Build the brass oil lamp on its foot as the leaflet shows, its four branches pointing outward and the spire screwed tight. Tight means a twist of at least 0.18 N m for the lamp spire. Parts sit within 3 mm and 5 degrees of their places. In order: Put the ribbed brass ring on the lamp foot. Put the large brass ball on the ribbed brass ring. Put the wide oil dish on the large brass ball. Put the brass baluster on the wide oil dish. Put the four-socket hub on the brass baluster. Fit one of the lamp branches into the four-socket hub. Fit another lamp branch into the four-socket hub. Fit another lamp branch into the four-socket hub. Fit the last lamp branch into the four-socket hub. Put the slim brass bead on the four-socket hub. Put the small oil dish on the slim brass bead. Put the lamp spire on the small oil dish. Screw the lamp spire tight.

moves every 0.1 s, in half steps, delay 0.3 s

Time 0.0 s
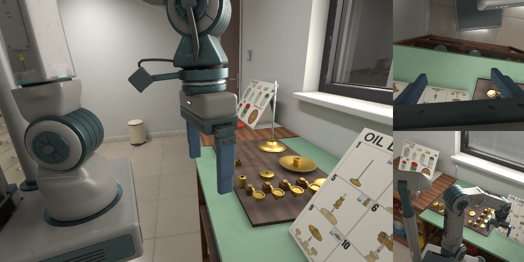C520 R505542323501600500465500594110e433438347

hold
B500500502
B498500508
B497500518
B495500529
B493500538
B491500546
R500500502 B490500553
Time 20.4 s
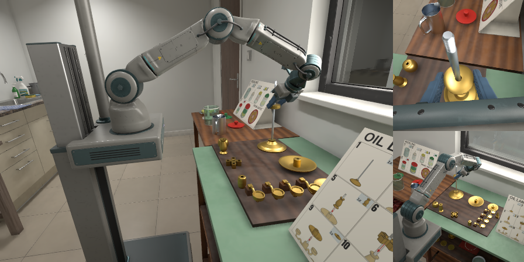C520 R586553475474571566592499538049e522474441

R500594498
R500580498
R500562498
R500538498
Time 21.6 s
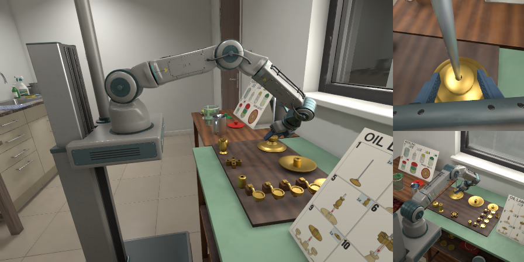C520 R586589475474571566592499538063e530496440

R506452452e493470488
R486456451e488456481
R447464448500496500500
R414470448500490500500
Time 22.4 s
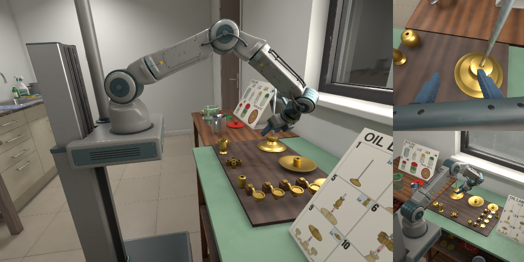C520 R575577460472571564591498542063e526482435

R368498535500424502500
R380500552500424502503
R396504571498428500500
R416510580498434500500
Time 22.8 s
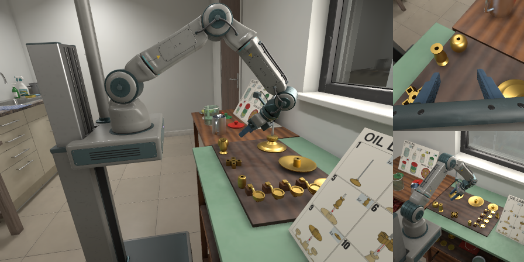C520 R548576460448571547566499575063e520470439

R448520578500448502500
R480532565500462502500
R500542539500476500500e509542548
R505542522500486500500
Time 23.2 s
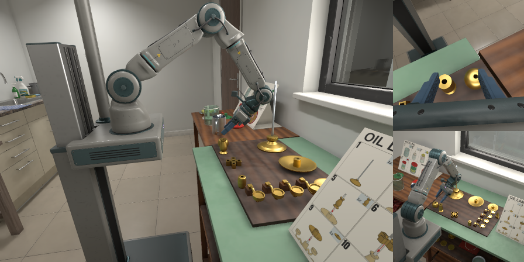C520 R529577475432572517524499597066e516466455

R504528507500494500500
hold
hold
hold
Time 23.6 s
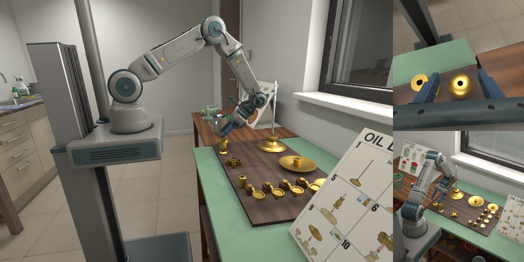C520 R528585482430571506508500600066e517473465

R500522500
R500542500
R500554500
R500548500
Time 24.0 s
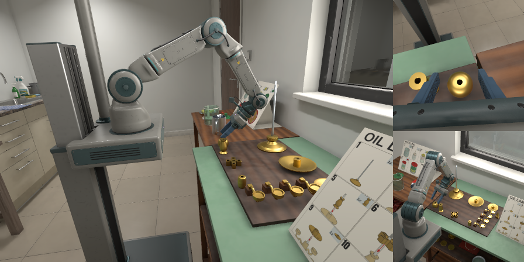C520 R528586482430571506508500600066e517474465

R500534500
R500520500
hold
hold
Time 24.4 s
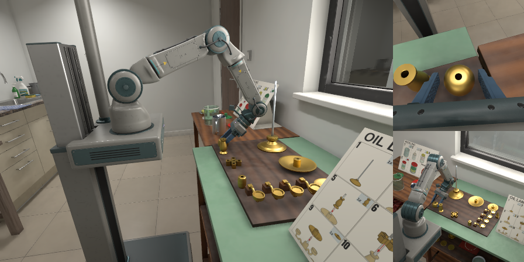C520 R528596482430571506508500600066e520482466

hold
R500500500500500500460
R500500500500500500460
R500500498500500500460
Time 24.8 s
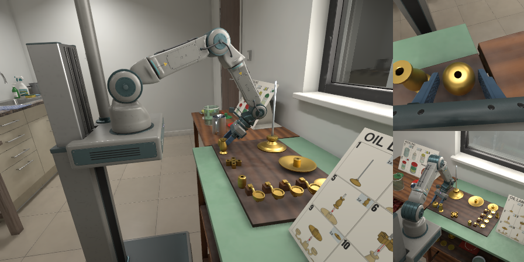C520 R528597482430571506508500600066e521484466

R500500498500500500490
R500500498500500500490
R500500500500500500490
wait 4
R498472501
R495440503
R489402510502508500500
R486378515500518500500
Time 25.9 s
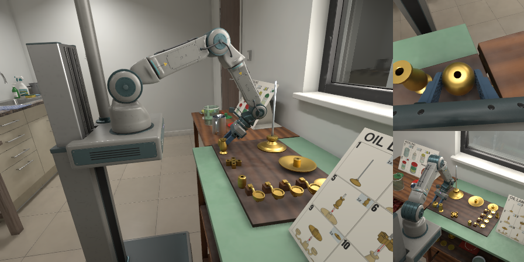C520 R529597482430571506508500600053e521484466

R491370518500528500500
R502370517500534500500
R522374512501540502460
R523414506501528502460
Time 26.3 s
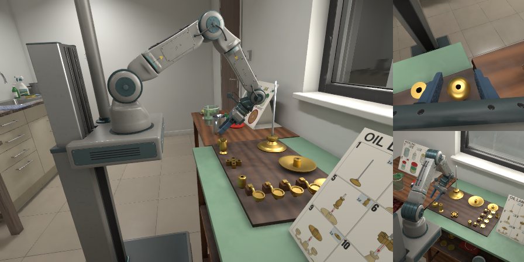C520 R526577485431572512516500599047e515469464

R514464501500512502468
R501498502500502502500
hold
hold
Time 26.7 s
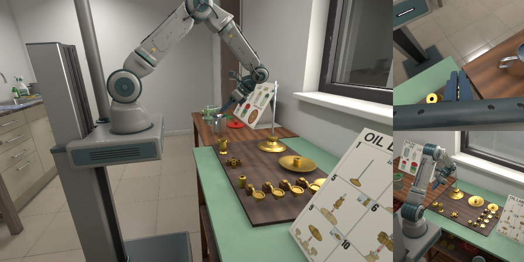C520 R529556486435571527537499593000e506454457

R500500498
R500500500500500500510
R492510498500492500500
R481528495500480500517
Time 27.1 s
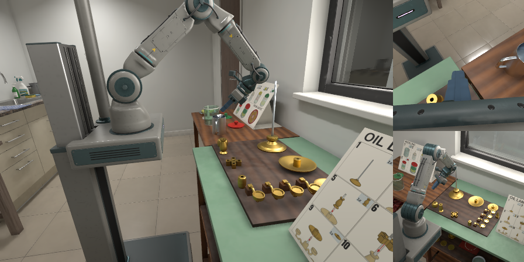C520 R529556487435571527537499593000e506454457

R475546492500460500500
R474558487500444500520
R487564484500432500500
R504564484500426500519
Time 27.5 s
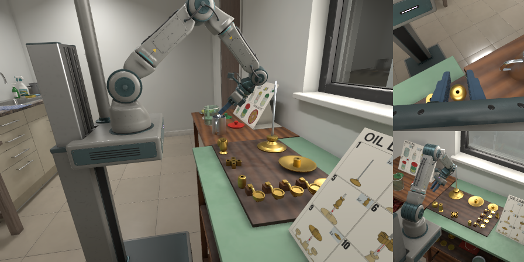C520 R527559486433571521529499596027e506455458

R516564485500426500500
R519566488500430500506
R517564490498442500500
R512556493498458500500
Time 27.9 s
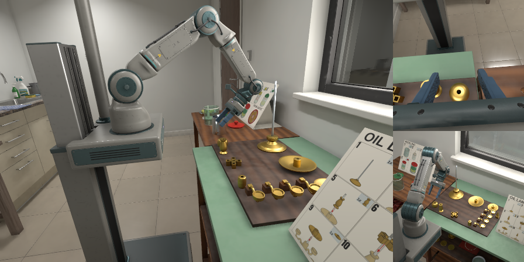C520 R526572483431571487481499598067e511464467

R505538495500478498500
R500518498500492498500
hold
R500500500500500500500
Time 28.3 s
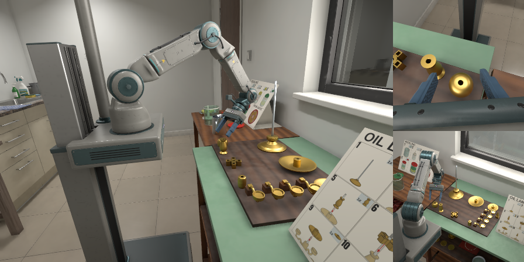C520 R529584482440570463447500585073e513476476

hold
hold
R498512500
R498532501
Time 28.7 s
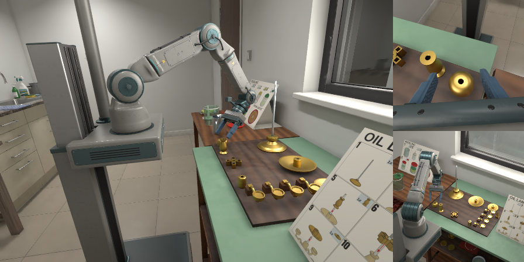C520 R529586481441571462446500584073e513477477

R497548503
R497552503
R498540501
R498526500
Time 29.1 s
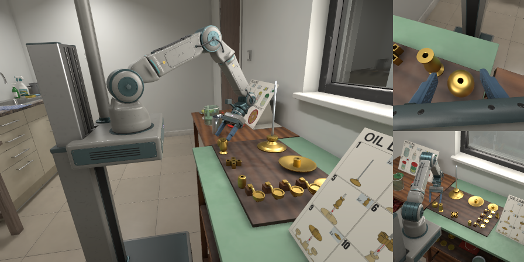C520 R528590482441571462446500584073e514479478

hold
R500504500
R500500500502500500460
R500500500502500500460
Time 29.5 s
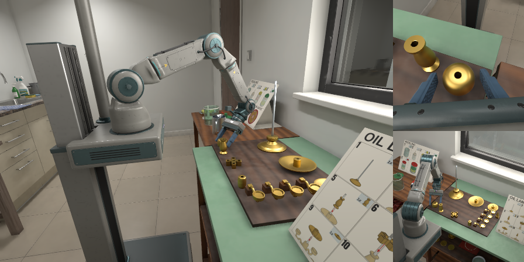C520 R528597482441571462446500584073e516485479

R500500498500500500460
R500500498500500500490
R500500498500500500490
R500500500500500500490
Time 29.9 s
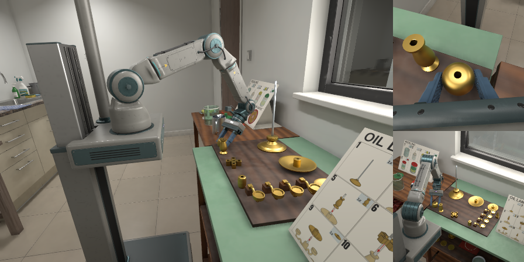C520 R528597482441571462446499584053e516486479

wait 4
R503474503
R508444508500504500500
R518408519500518500500
R528384528500532500500
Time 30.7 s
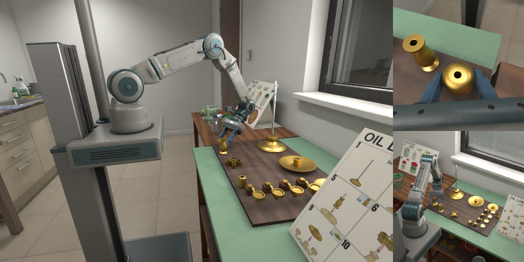C520 R528597482441571462446499584053e516486479

R537372532500546500500
R537370532500558500500
R538370528500566500500
R542370523500572502500
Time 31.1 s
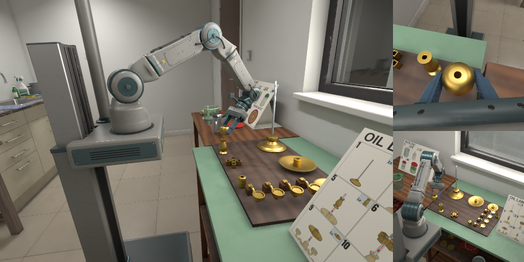C520 R532578486436572472459499591053e514477475

R544370515500574502500
R549374508500576502500
R556378500500578500500
R566384490500578500500
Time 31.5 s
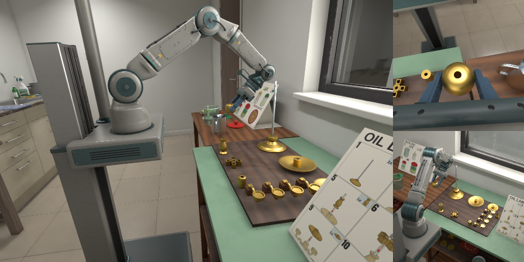C520 R539556491430572499498499600053e512465466

R584396478502576500500
R599412465502572500500
R613434454500566500500
R616454449500560500500
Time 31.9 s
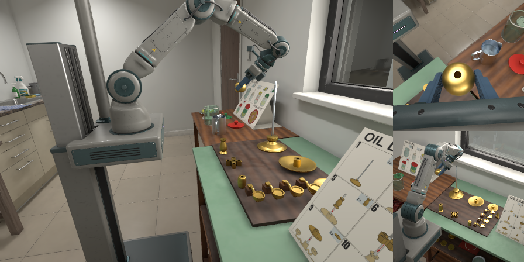C520 R552529491442571540556499583053e507454455

R610476449502548500500
R594492454502536500500
R564508469500520500500
R533514484500510500500
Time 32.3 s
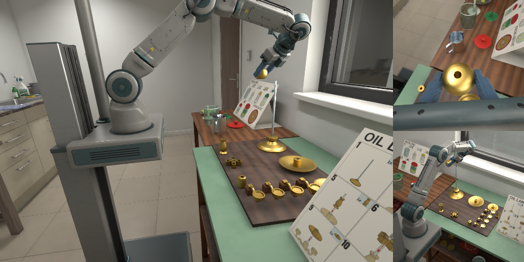C520 R574516481465571561587499550053e508454445

R511510497
R502502499
hold
hold
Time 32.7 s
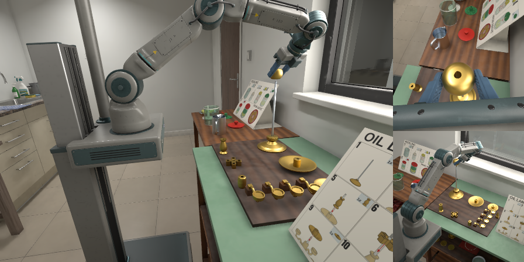C520 R586518475474571566593499538053e514461441

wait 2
R499502498
R499506498
R499510498
R498508500
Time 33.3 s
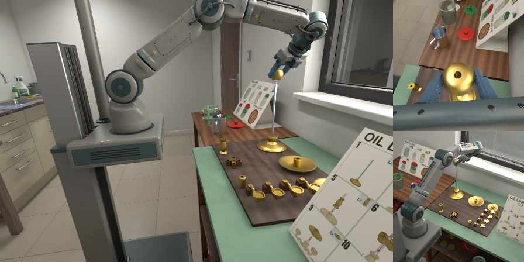C520 R586518475474571566592499538053e515461441

R498508500
R500508500
hold
hold
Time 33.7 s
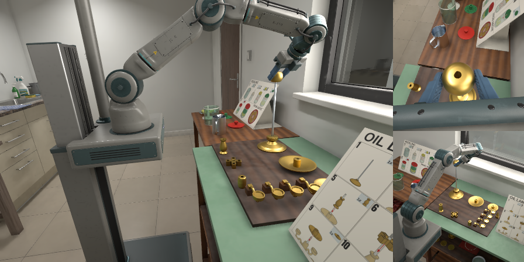C520 R586521475474571566592499538053e515462441

hold
hold
R499496498
R499510498
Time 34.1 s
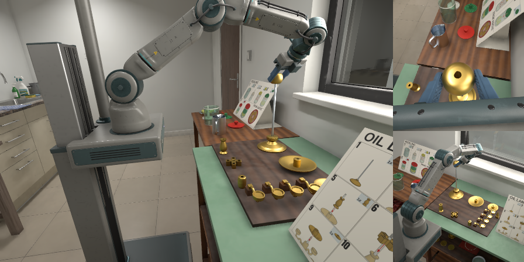C520 R586522475474571566592499538053e515462441

R499540498e506512508
R498572500
R500594500
R500602498
R500604498
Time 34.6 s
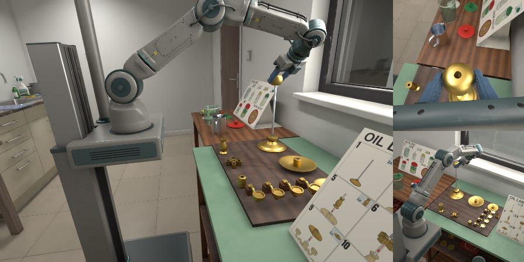C520 R586524475474571566592499538053e516463441

R500606498
R500606498
R500604498
R500604498
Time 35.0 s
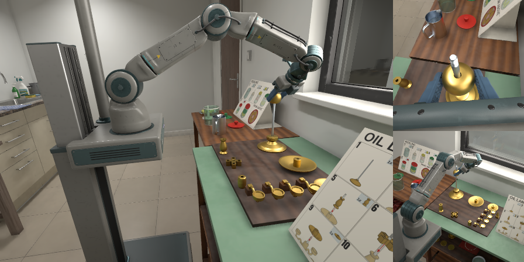C520 R586546475473571566592499538053e521471442

R500596498
R500580498
R500556498
R500532498
